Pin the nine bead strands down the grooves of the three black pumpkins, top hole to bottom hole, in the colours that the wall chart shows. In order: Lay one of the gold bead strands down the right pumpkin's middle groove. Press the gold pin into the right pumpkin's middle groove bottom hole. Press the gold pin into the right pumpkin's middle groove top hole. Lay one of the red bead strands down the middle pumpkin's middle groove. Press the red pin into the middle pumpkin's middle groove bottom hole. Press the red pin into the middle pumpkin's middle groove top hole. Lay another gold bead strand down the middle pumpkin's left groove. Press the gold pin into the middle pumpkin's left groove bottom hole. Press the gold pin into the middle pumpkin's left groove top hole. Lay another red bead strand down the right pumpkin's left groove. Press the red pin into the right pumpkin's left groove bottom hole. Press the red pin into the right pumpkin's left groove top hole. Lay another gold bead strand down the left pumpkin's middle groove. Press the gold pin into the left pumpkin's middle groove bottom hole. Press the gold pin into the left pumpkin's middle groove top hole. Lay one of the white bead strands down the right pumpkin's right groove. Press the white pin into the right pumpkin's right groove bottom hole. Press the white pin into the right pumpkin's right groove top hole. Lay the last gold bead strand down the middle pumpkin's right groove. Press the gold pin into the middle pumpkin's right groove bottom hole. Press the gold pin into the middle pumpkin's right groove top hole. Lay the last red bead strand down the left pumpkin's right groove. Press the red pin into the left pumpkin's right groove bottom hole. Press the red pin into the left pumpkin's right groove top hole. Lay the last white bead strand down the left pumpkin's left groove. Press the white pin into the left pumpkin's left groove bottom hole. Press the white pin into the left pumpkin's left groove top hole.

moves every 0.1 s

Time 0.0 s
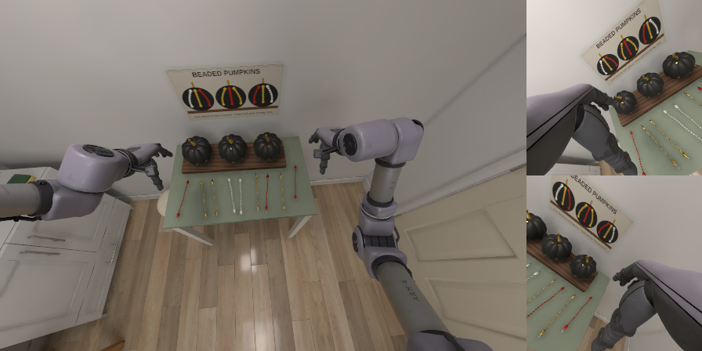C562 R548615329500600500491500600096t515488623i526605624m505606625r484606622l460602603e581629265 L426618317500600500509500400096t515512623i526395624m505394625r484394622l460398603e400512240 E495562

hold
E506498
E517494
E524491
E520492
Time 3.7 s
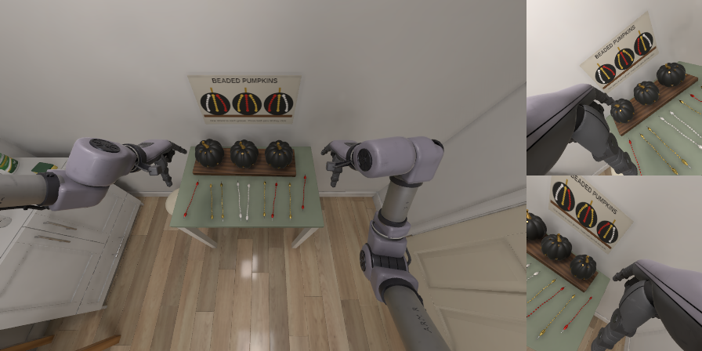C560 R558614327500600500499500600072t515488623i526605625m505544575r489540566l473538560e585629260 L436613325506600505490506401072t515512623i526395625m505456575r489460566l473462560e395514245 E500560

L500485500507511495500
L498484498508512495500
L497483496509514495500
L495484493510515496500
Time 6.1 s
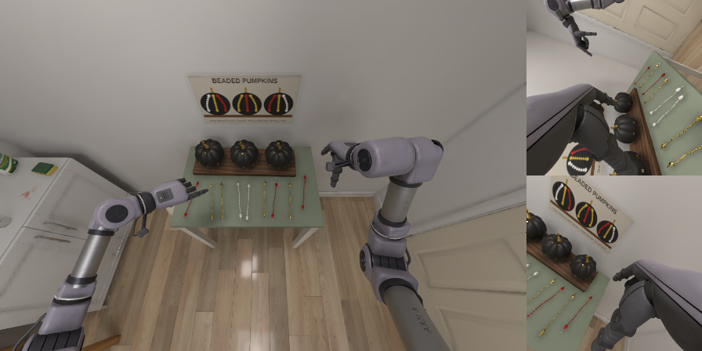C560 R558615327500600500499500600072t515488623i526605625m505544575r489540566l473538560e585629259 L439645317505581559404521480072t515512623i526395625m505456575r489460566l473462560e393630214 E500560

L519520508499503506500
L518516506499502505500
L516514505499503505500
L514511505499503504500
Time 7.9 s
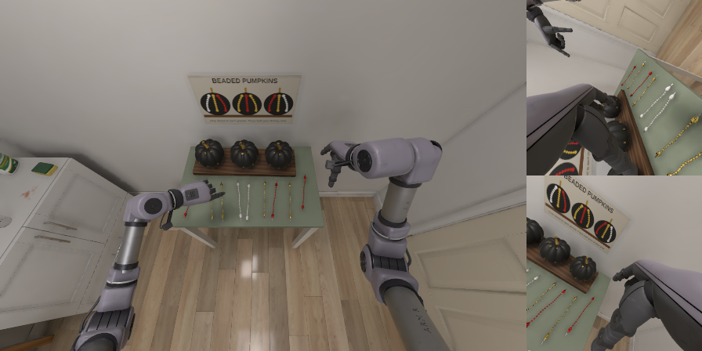C560 R557615327494600500505500600072t515488623i526605625m505544575r489540566l473538560e586629259 L451656321500582557401509487072t515512623i526395625m505456575r489460566l473462560e410641221 E500560

R496504502499509509500
R496505502499511511500
R495505502499513512500
R495505502499513513500
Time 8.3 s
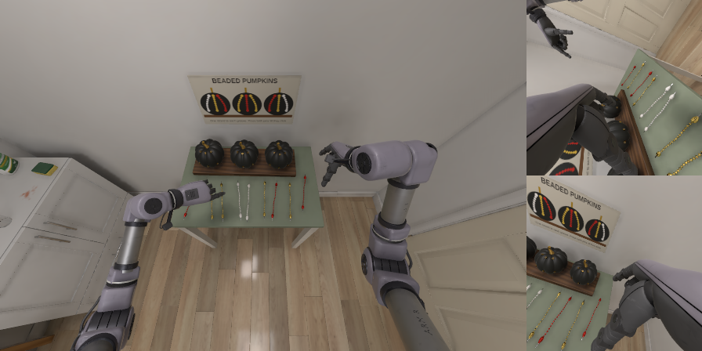C560 R554617328478598501521504598072t515488623i526605625m505544575r489540566l473538560e586630257 L451656321500583557401509487072t515512623i526395625m505456575r489460566l473462560e410641221 E500560

R494505503499515515500
R495505503498517517500
R495506504497518519500
R495506504497518519500
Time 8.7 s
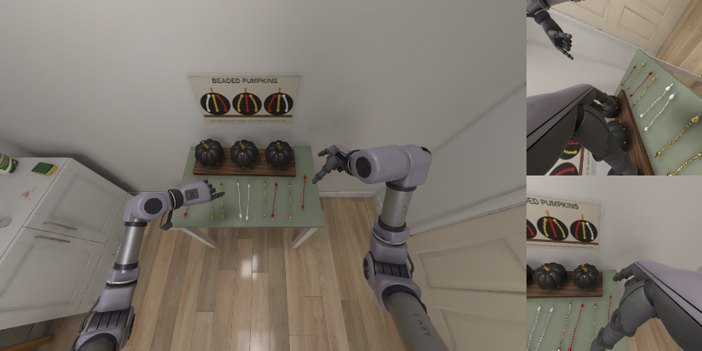C560 R551619329458591506540513591072t515488623i526605625m505544575r489540566l473538560e588632254 L451656321500583557401509487072t515512623i526395625m505456575r489460566l473462560e410641221 E500560

R495506504496520520500
R496506504495522522500
R496507504495523523500
R498507504494524523500
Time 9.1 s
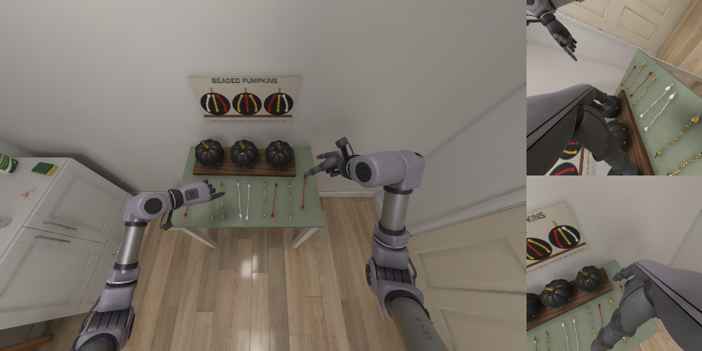C560 R548621332433571519560538571072t515488623i526605625m505544575r489540566l473538560e590634251 L451656321500583557401509487072t515512623i526395625m505456575r489460566l473462560e410641221 E500560

R499507505493525525500
R500507505492526526500
R501508503490526526500
R503509503489527526500
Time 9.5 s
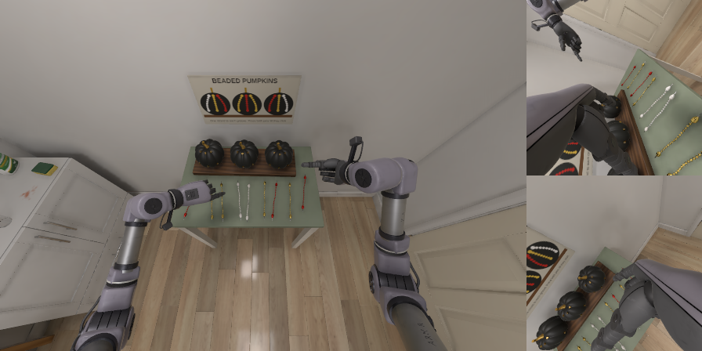C560 R547624335421546540561569539072t515488623i526605625m505544575r489540566l473538560e592636246 L451656321500583557401509487072t515512623i526395625m505456575r489460566l473462560e410641221 E500560

R504510503489528526500
R505510502488528527500
R506511501487528527500
R507513500486528528500
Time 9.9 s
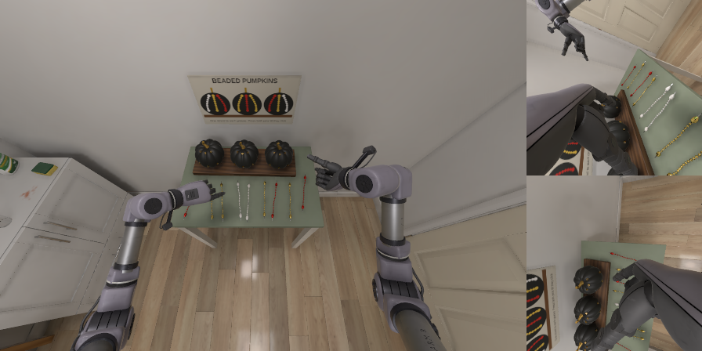C560 R550627337430526566536593502072t515488623i526605625m505544575r489540566l473538560e594638242 L451656321500583557401509487072t515512623i526395625m505456575r489460566l473462560e410641221 E500560

R507514499485528528500
R508514498484528526500
R508515497483528526500
R507516495484527526500
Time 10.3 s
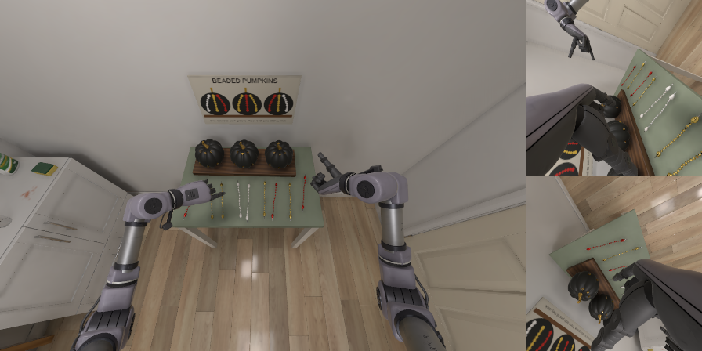C560 R554633337454520586491596473072t515488623i526605625m505544575r489540566l473538560e596639237 L451656321500582557401509487072t515512623i526395625m505456575r489460566l473462560e410641221 E500560

R507516494483526526500
R506516493483525524500
R506516493482525524500
R505515492482524523500
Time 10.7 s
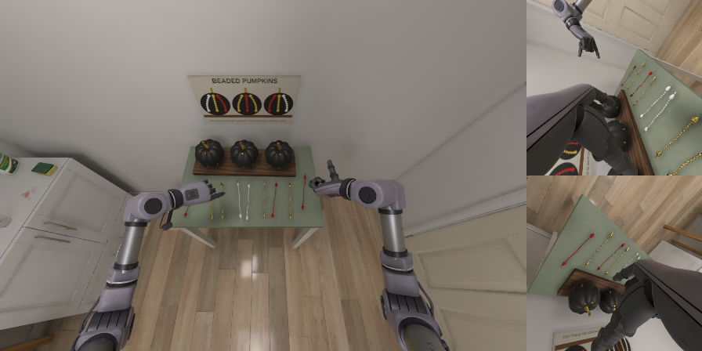C560 R557641334480532593444574462072t515488623i526605625m505544575r489540566l473538560e598640232 L451656321500583557401509487072t515512623i526395625m505456575r489460566l473462560e410641221 E500560

R504514491483523522500
R503514491484522521500
R502513491484521520500
R501512492484520519500
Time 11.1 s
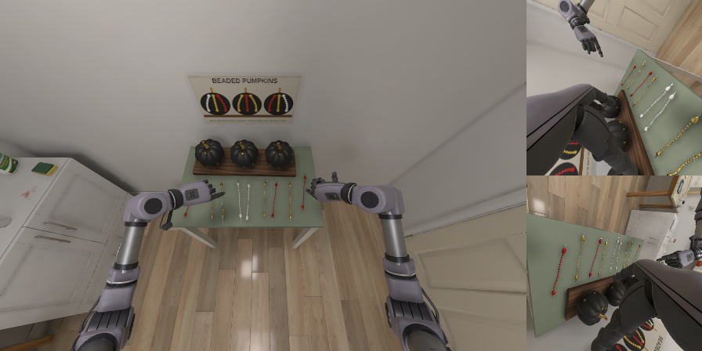C560 R560648330497552585414542472072t515488623i526605625m505544575r489540566l473538560e600640228 L451656321500583556401509487072t515512623i526395625m505456575r489460566l473462560e410641221 E500560

R501510492485518518500
R501509492486516517500
R500508492487515515500
R499507494489513513500
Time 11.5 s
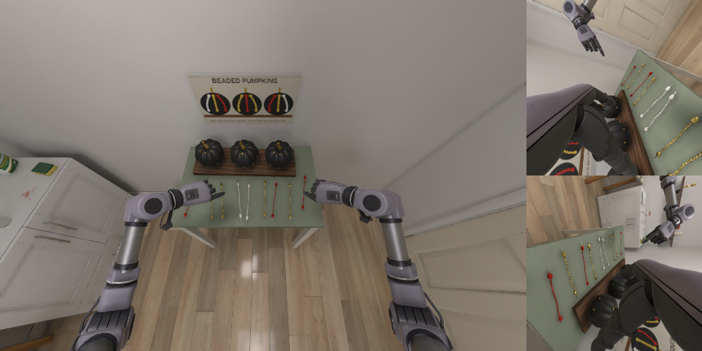C560 R560653326502570572401514490072t515488623i526605625m505544575r489540566l473538560e601641226 L451656321500583557401509487072t515512623i526395625m505456575r489460566l473462560e410641221 E500560

R499506495490512512500
R500505495491511510500
R500504495492509509500
R500503497494507507500
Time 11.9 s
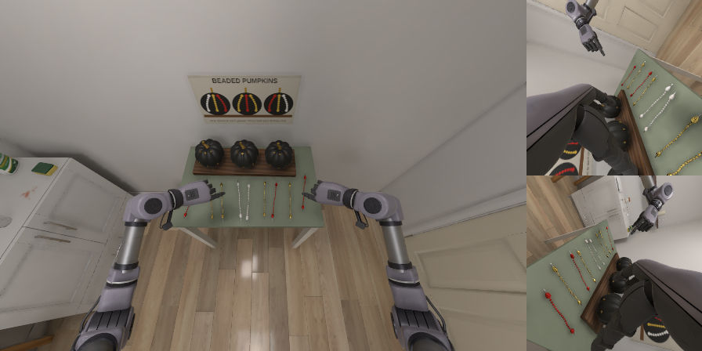C560 R560655323502579562400499504072t515488623i526605625m505544575r489540566l473538560e602641223 L451656321500582557401509487072t515512623i526395625m505456575r489460566l473462560e410641221 E500560

R500502498496505505500
R500501498497503504500
R500501499498502502500
hold
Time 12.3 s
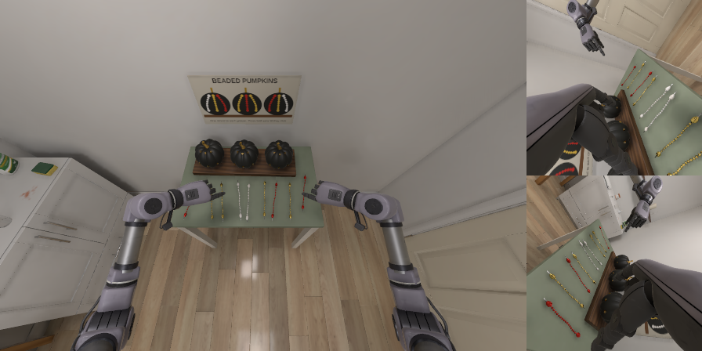C560 R560656322500582557401492512072t515488623i526605625m505544575r489540566l473538560e602641223 L451656321500582557401509487072t515512623i526395625m505456575r489460566l473462560e410641221 E500560

hold
hold
Rt500502501i500498501 L500500500500500501500t500498501i500502501
Rt500505501i499495501 Lt500495501i499505501
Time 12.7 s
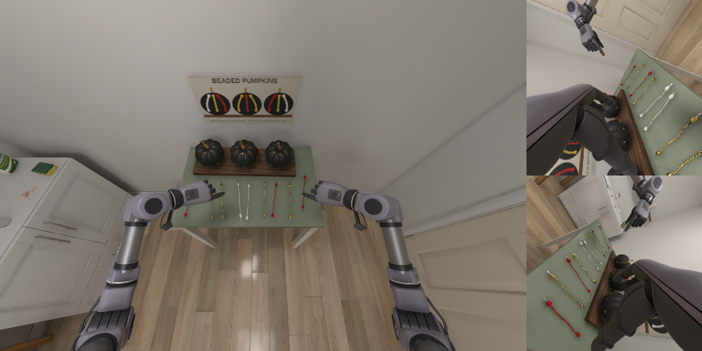C560 R560656322500582557401492512070t515489623i526604625m505544575r489540566l473538560e602641223 L451656321499582557401508487070t515511623i526396625m505456575r489460566l473462560e410641221 E500560

Rt500508501i499492501 Lt500492501i499508501
Rt500510501i499491500 Lt500490501i499509500
Rt500511501i499490500 Lt500489501i499510500
Ri499490496 Li499510496
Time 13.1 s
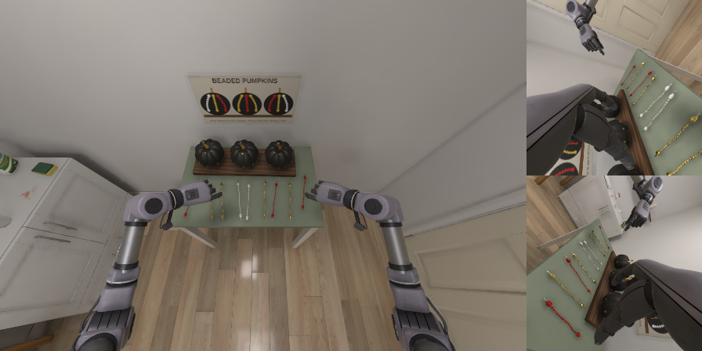C560 R560656322500582557401492512051t515501626i525591626m505544575r489540566l473538560e602641223 L451656321499582557401508487051t515499626i525409626m505456575r489460566l473462560e410641221 E500560

Rt500505499i499489491 Lt500495499i499511491
R500501499t500502496i500490487 L500502499t500498496i500510487
R500507499t500505492i500491488e500507500 L500507499t500495492i500509488e500508500
R500515500t500508488i499491492e500516501 L500515500t500492488i499509492e500516501
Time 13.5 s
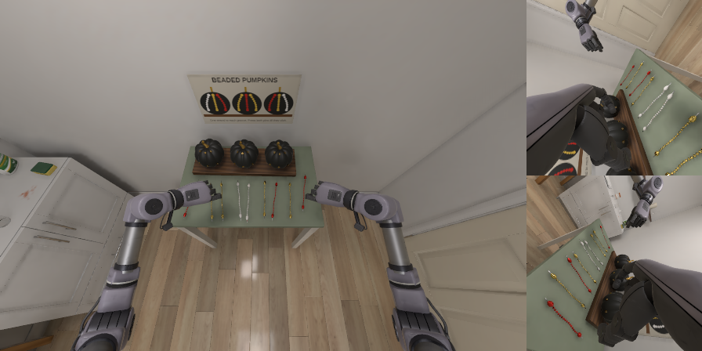C560 R552661321501582557401492513038t515508620i524577611m505544575r489540566l473538560e593645221 L443661322500583557401508488038t515492620i524423611m505456575r489460566l473462560e401645222 E500560

R500522500t500509486i499490497e499521501 L500522500t500491486i499510497e501522501
R500525500t500510490i499490499e498522499 L500526500t500490490i499510499e502522499
R500525500t500510495i500495500e498521499 L500525500t500490495i500505500e502522499
R500521500t500511499i500495500e500521500 L500521500t500489499i500505500e501521500
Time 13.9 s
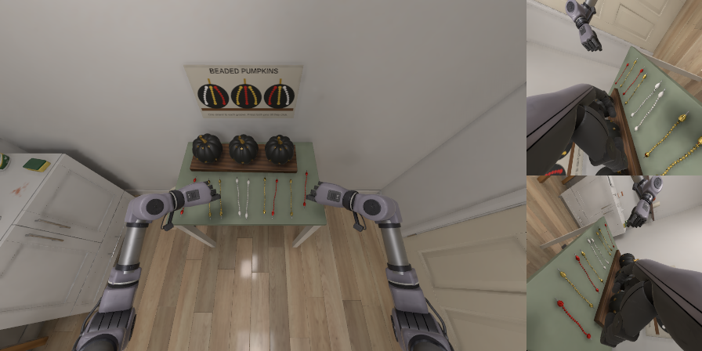C560 R553662322500583556401492513020t515520608i523567609m505544575r489540566l473538560e594645222 L444663322499583556401508487021t515480608i523433609m505456575r489460566l473462560e403645222 E500560

R500520500t500505500e500520500 L500519500t500495500e500520501
R500520500t500503500e500520500 L500520500t500497500e500520501
R499520500t500501500e500520501 L500520500t500499500e500520501
R500517500t500502500e501520502 L500517500t500498500e499520502
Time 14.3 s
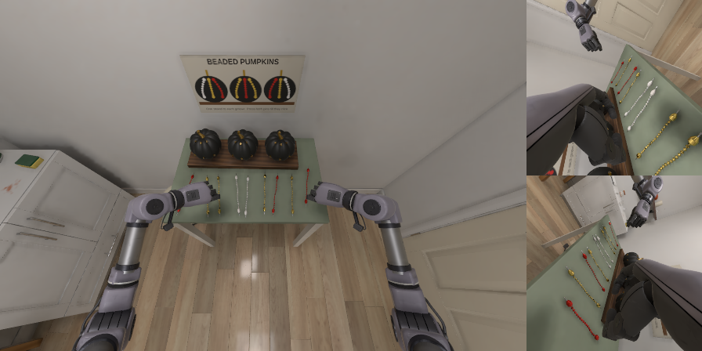C560 R559665318500582557401492512014t516525609i522564609m505544575r489540566l473538560e600647218 L450665318499583556401508487014t516475609i522436609m505456575r489460566l473462560e409647218 E500560

R500510500t500504500e503515502 L500510500t500496500e498516503
Rt500502499i500497499m500500499 Lt500498499i500502499m500500499
Ri500501500 Li500499500m500500499
Rt500501500i500501500 Lt500499500i500499500m500501500
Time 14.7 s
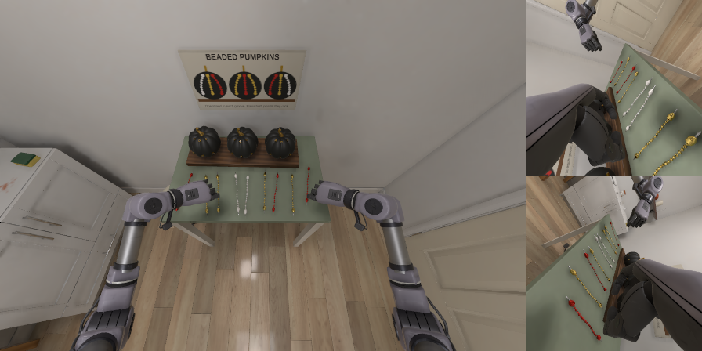C559 R550656324501582557401492513011t516527608i522564609m505544574r489540566l473538560e592641224 L441656324499582557401508487011t516473608i522436609m505456574r489460566l473462560e399641224 E500560

Lm500500501
Rm500500501
B501503496
B505511485
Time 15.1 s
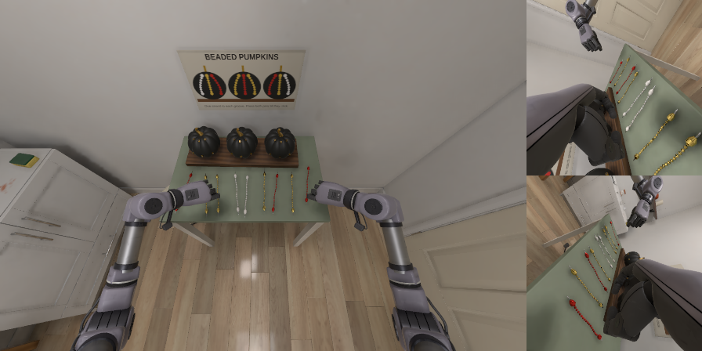C561 R553656315501582557401492513011t516528609i523565609m505544575r489540566l473538560e595641216 L444656315500583556401508487011t516472609i523435609m505456575r489460566l473462560e402641215 E500560

B509519474
B510520473
B506512484
L502501499
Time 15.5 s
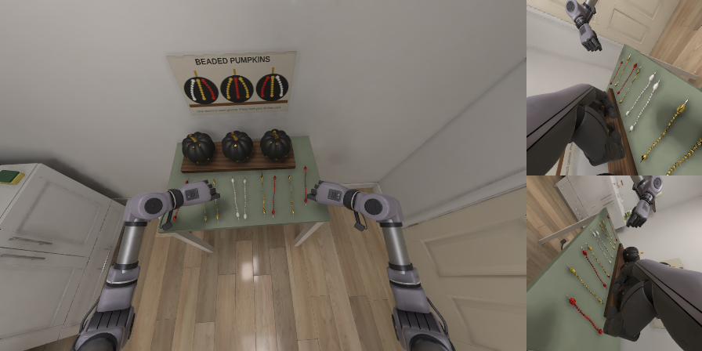C559 R553657324500582557401492512011t516528609i523565609m505544575r489540566l473538560e595642224 L444657324499582557401508487011t516472609i523435609m505456575r489460566l473462560e403642224 E500560

hold
hold
hold
hold
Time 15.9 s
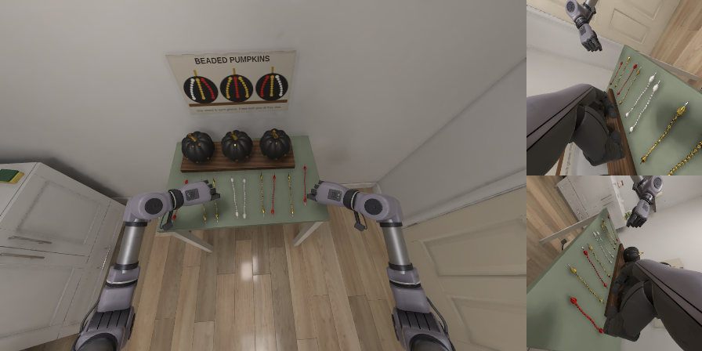C559 R553657324500582557401492512011t516528609i523565609m505544575r489540566l473538560e595642224 L444657323499582557401508487011t516472609i523435609m505456575r489460566l473462560e403642224 E500560

hold
R495504505 L506504501497500500500
R488508512501500501500 L512509501492499499500
R481513520503500502500 L519514502488498498500
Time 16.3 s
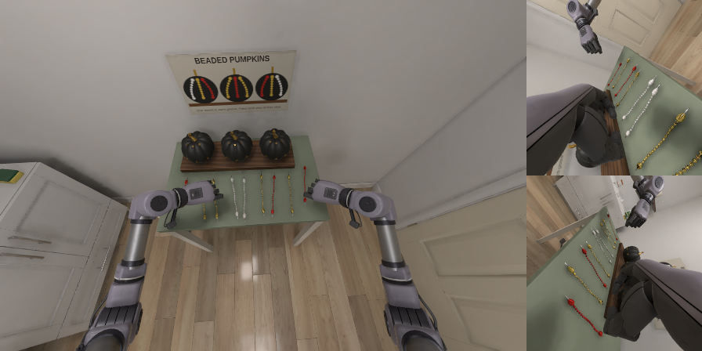C559 R549659328499582558401491512011t516528609i523565609m505544575r489540566l473538560e591643226 L448660324499587550401508485011t516472609i523435609m505456575r489460566l473462560e406643226 E500560

R475517526503500502500 L525519503484498498500
R472518528503500502500 L529520503482499498500
R470518529503500502500 L531520503481498498500
R471518527503500501500 L531519501481498499500
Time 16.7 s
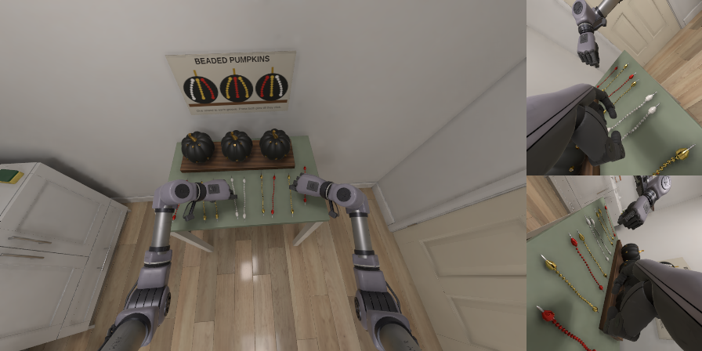C559 R537667340497579561401487511011t516528609i523565609m505544575r489540566l473538560e575647234 L460669324501597524402506481011t516472609i523435609m505456575r489460566l473462560e421646235 E500560

R470518527503500501500 L531519500481498499500
R469518528503500501500 L531518501482498499500
R469517527503500501500 L531518501482498499500
R469516526503500501500 L532518499482498499500
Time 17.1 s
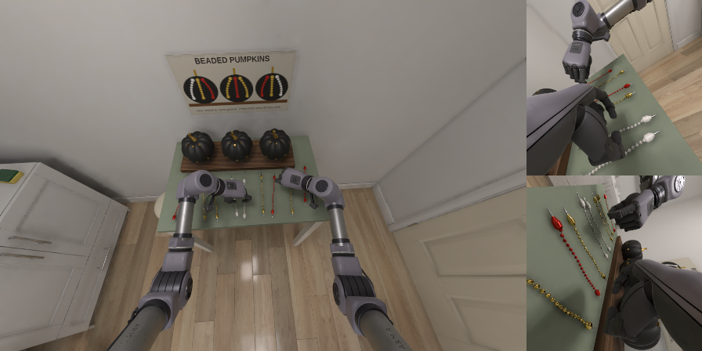C559 R523675352495577564402485510011t516528609i523565609m505544575r489540566l473538560e561646243 L475678323502600496403501477011t516472609i523435609m505456575r489460566l473462560e435644245 E500560

R469516525503501501500 L533517498482498499500
R469515524503501500500 L533516498482498500500
R468514523503501500500 L532516497482498500500
R468513523502501500500 L533515495482498500500
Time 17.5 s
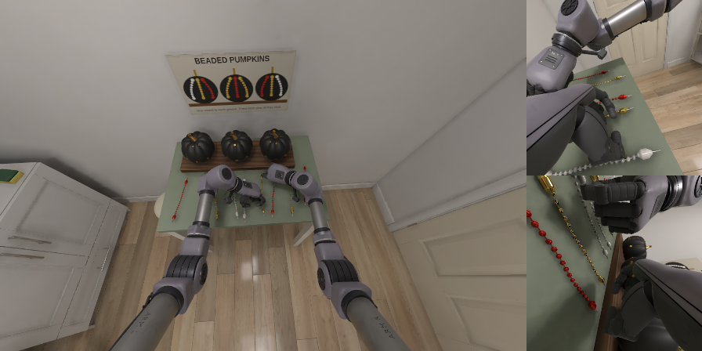C559 R508682363496574567402484511011t516528609i523565609m505544575r489540566l473538560e550640252 L489685320503595468403495475011t516472609i523435609m505456575r489460566l473462560e446639254 E500560

R469511521502501499500 L531514494483498501500
R476508515 L525510495487498501500
R484506509501501499500 L517507496491498500500
R492503504 L509504496
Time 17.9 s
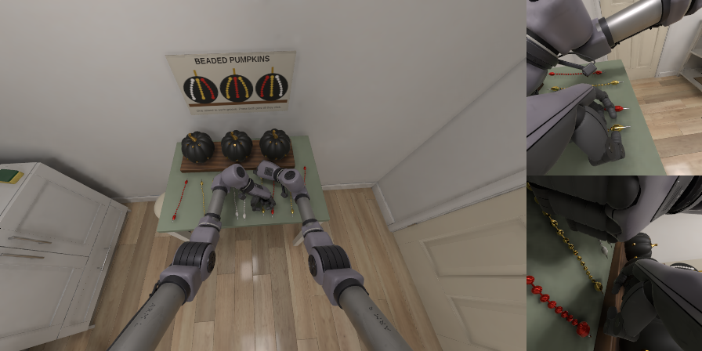C559 R499685369497573568402486512011t516528609i523565609m505544575r489540566l473538560e544634261 L499689318503587452404489474011t516472609i523435609m505456575r489460566l473462560e452632262 E500560

R497501501500501500500 L503501498499500500500
hold
hold
L497501501500499500500
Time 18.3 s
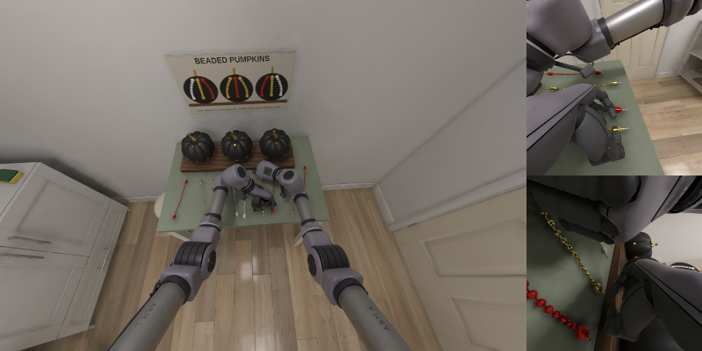C559 R499685369498573568402485512011t516528609i523565609m505544575r489540566l473538560e543633261 L499689317503587451404489474011t516472609i523435609m505456575r489460566l473462560e452632262 E500560

L495503501
L496504501
L498504500
L498504500
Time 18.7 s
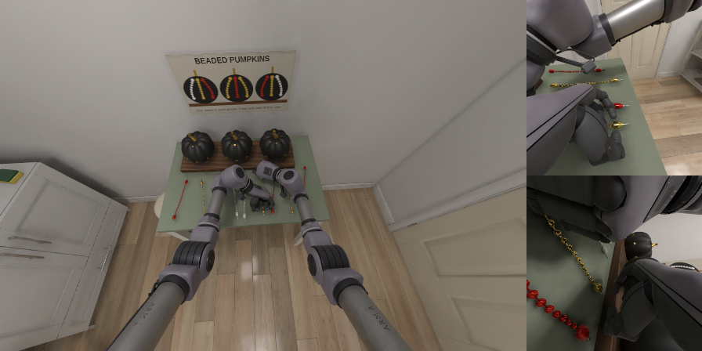C559 R499685369498573568402485512011t516528609i523565609m505544575r489540566l473538560e543633261 L497690318504587451404489473011t516472609i523435609m505456575r489460566l473462560e451632263 E500560

L498504500
L498502500
L498501500
L497501499
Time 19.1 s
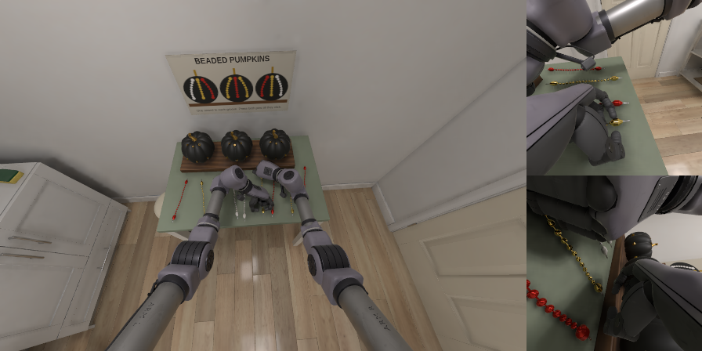C559 R499685369498573568402485512011t516528609i523565609m505544575r489540566l473538560e543633261 L496691318504587451404489473011t516472609i523435609m505456575r489460566l473462560e451632263 E500560

L496501499
L496500500
L496500500
L499498500
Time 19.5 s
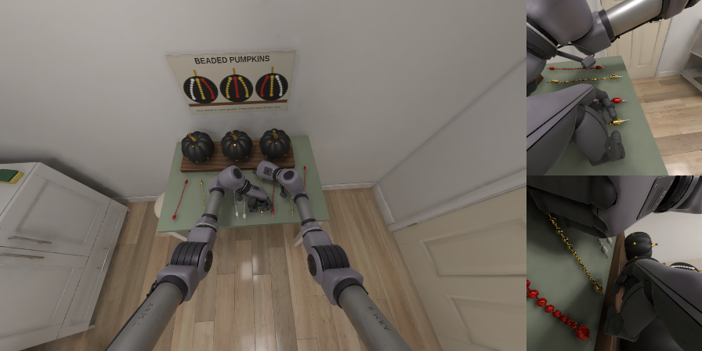C559 R499685369498573568402485512011t516528609i523565609m505544575r489540566l473538560e543633261 L495692317504587451404489473011t516472609i523435609m505456575r489460566l473462560e450632262 E500560

L502496500
L505493501
L506493501
L504495500
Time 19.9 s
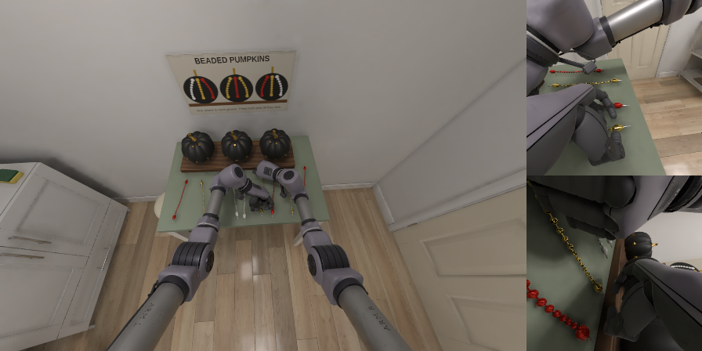C559 R499685369498573568402485512011t516528609i523565609m505544575r489540566l473538560e543633261 L497689318504587452404489473011t516472609i523435609m505456575r489460566l473462560e451632262 E500560

hold
R500500500
hold
L500500500501498500500
L499500500501493500500
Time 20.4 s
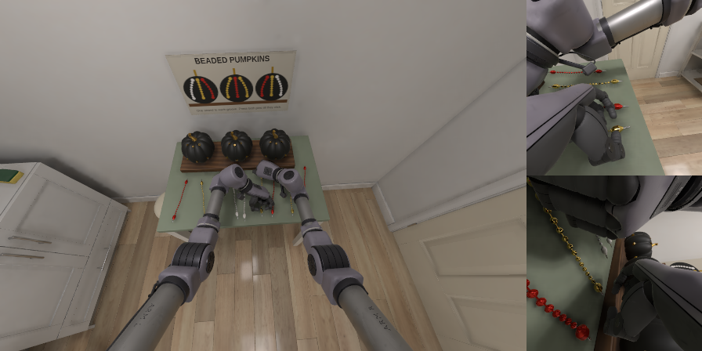C559 R499685369498573568402485512011t516528609i523565609m505544575r489540566l473538560e543633261 L497689318504588452405489472011t516472609i523435609m505456575r489460566l473462560e451633261 E500560

L499501499500488499500
L499503499500491499500
L499505500500497500500
L500505501
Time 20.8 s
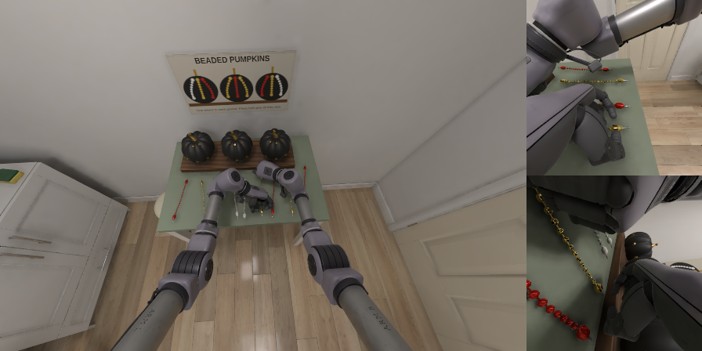C559 R499685369498573568402485512011t516528609i523565609m505544575r489540566l473538560e543633261 L497690317510588453408490461011t516472609i523435609m505456575r489460566l473462560e450636257 E500560

L500506500
L500506500
L500506500
L500504500
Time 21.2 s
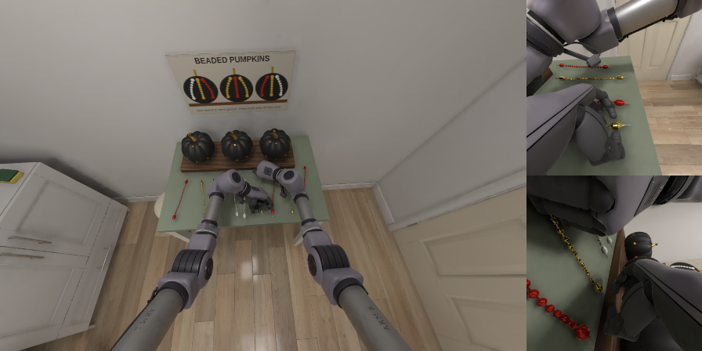C559 R499685369498573568402485512011t516528609i523565609m505544575r489540566l473538560e543633261 L497692317510588453408490461011t516472609i523435609m505456575r489460566l473462560e450636258 E500560

L500504500
L500504499
L500504499i500500501r500499501
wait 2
Lt499499500
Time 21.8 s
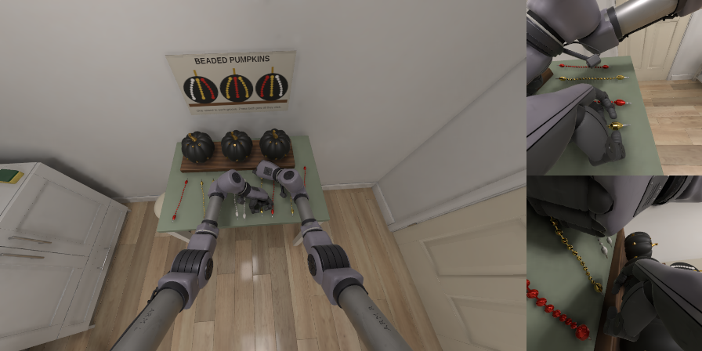C559 R499685369498573568402485512011t516528609i523565609m505544575r489540566l473538560e543633261 L497693318510588454408490461011t516472608i522436609m505456575r489460566l473462560e450636258 E500560

Lt499497500i500503501
Lt499495500i499504500
Li500505500
Li500505500
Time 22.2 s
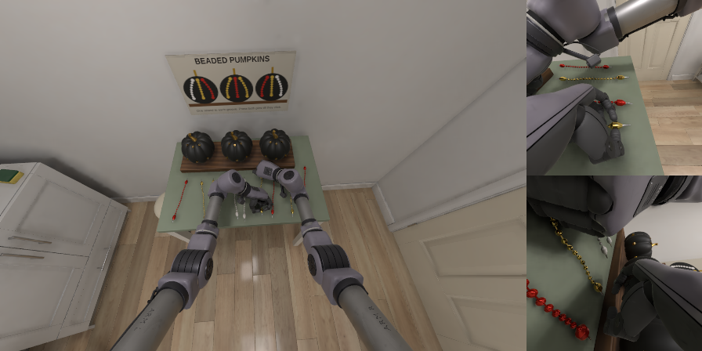C559 R499685369498573568402485512011t516528609i523565609m505544575r489540566l473538560e543633261 L497693318510588454408490461005t516468608i522440609m505456575r489460566l473462560e450636258 E500560

Li500504500
Lt500498500i500504500
Lt500497500i500504500
Lt500499500i500502499m500500499
Lt500493497i499507496m500500497r500500498l500500498
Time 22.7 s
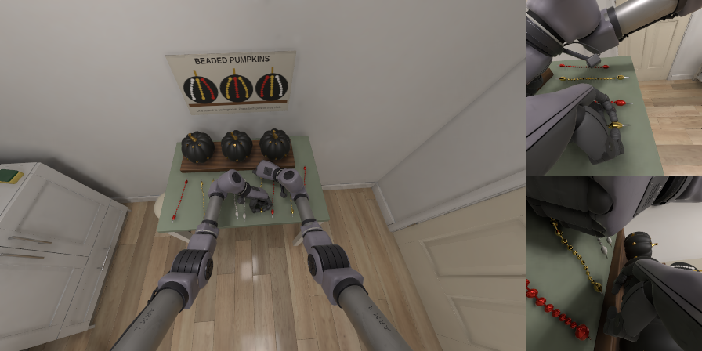C559 R499685369498573568402485512011t516528609i523565609m505544575r489540566l473538560e543633261 L497693318510588454408490461002t516467608i522444609m505456575r489460566l473462560e450636258 E500560

Lt501487495i499512493r500500497
Lt501486494i499513493m500500497l500500497
L499504498m500500497r500500497
L499502499m500500497r500500497l500500498
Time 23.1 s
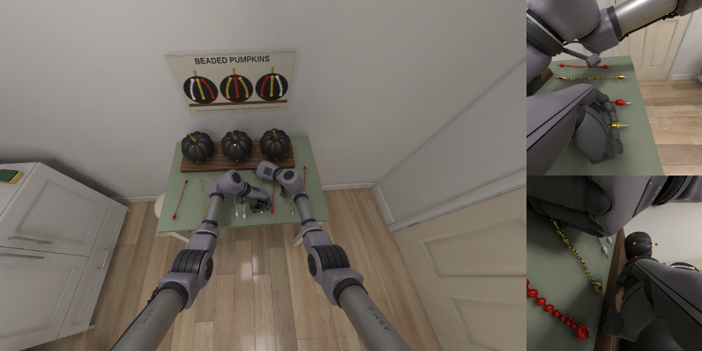C559 R499685369498573568402485512011t516528609i523565609m505544575r489540566l473538560e543633261 L497693318510588454408490461000t516466607i522445608m505456571r489460563l473462557e450636258 E500560

L499498500500500500500m500500497l500500498
R502499499501500501500 L496493503501501499500t502487495m500500497r500500497l500500498
R506496498503500501500 L490487507502503497500t502488495i499511494m500500497l500500498
R509495496505501501500 L484484511504506495500t502493498i499507497m500500497r500499497l500499498
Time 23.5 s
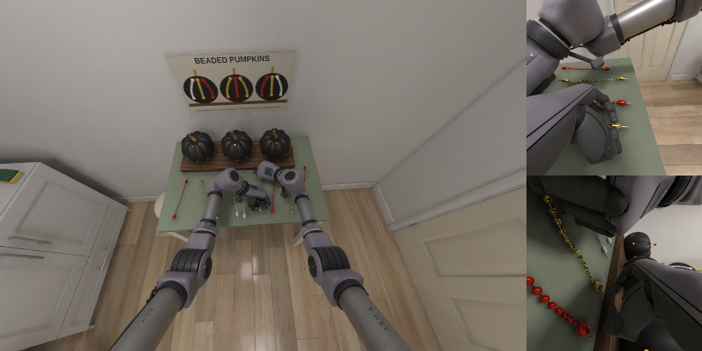C559 R500684369497572569402485512011t516528609i523565609m505544575r489540566l473538560e544635260 L496691319511588454408491462000t514466607i522445609m505456567r489459559l473462555e449636259 E500560

R509495494507502502500 L480484513507510494500t502495498i499505497m500500497l500499498
R506497494508502502500 L481487511510511493500m500500497r500499498l500499498
R502499495508502501500 L484491508512510493500m500499498r500499498l500499498
R498501496506502501500 L488494504513509493500t502494498
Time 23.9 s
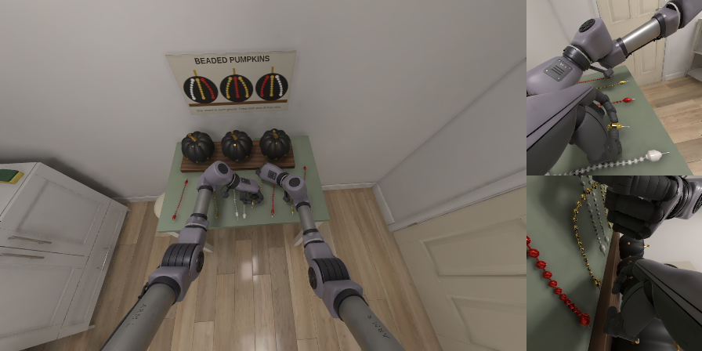C559 R503682366497564577403481513011t516528609i523565609m505544575r489540566l473538560e544640252 L487684324514593467403506477001t514466608i522445609m505456563r488458556l472461552e443634261 E500560

R497502497504503500500 L491496502514509493500
R496502498503502500500 L495497501514509493500
R496500499 L497497501514509494500
R495499499 L499497501514509494500
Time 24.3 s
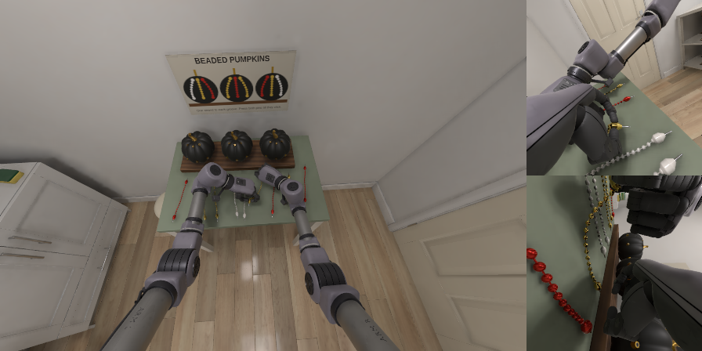C559 R501682366499560580403479514011t516528609i523565609m505544575r489540566l473538560e541641250 L484682326520597485402519494001t514466608i522445609m505455563r488458556l472460551e440636258 E500560

R495499499 L502496501515509494500
R494500499498499499500 L504496500515508495500
R494501499496498499500 L506496499515508495500
R495502499495498500500 L507496499515508495500
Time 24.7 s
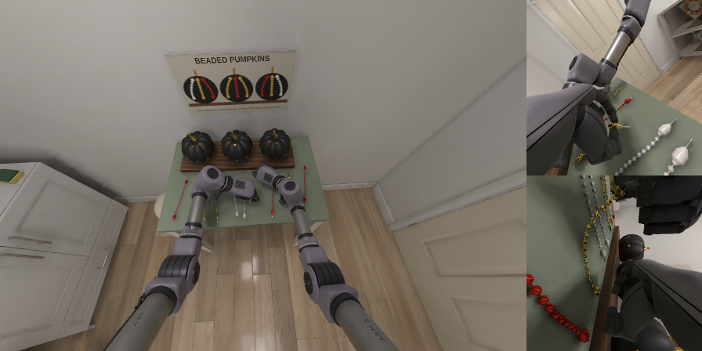C559 R499683365499562578403481514011t516528609i523565609m505544575r489540566l473538560e541640251 L486681327527596504404527512001t514466608i522445609m505455563r488458556l472460551e440639254 E500560

R495504498494498499500 L508498499516507495500
R495507497494498499500 L509499499516507495500r500499500l500499500
R495508496493498499500 L509500498515507496500
R495507496493498499500 L508500499513506496500
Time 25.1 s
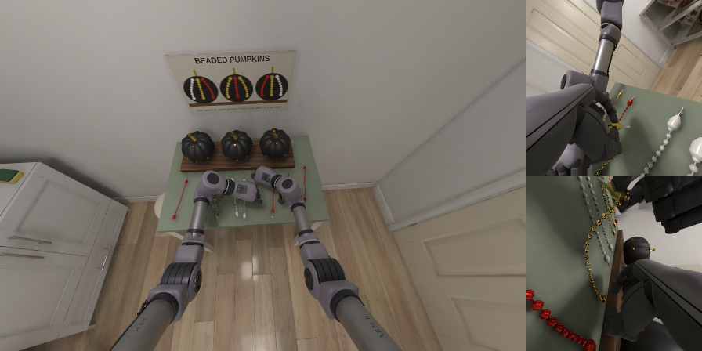C559 R496686363497569572402483512011t516528609i523565609m505544575r489540566l473538560e541639253 L490680327535590524409528529001t514466608i522445609m505455563r488457556l472460551e442642249 E500560

R497505498495499499500 L506501499510504497500
R498504499 L504501500506502498500
R499502499 L502501499503501499500
hold
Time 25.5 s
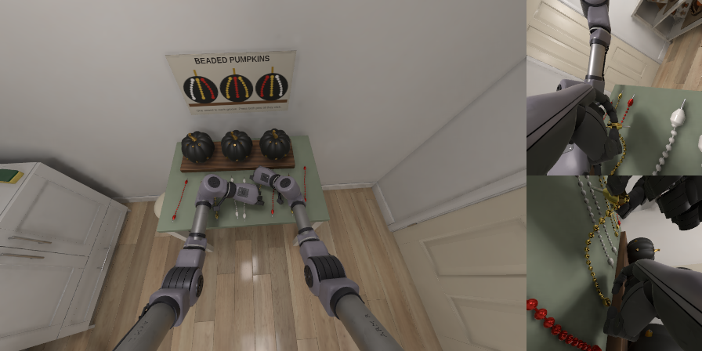C559 R495687363497573569402485512011t516528609i523565609m505544575r489540566l473538560e541638254 L492680327539586532411528536001t514466608i522445609m505455563r488457556l472460551e443643247 E500560

hold
R500500500499500500500
hold
hold
